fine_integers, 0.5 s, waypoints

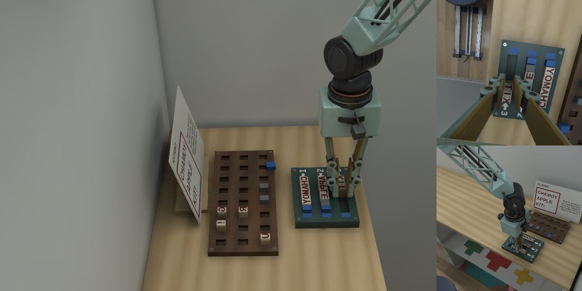R 619 464 927, -1 0 -100, 0 100 0, 20. Base. Camera -440 648 1850, 80 7 -60, 4 -100 -6
61890,46388,92722,7,-31347,7,1968,0,0,0

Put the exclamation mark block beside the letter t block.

61848,46534,94296,11,-31353,-4,2907,-19,5,0
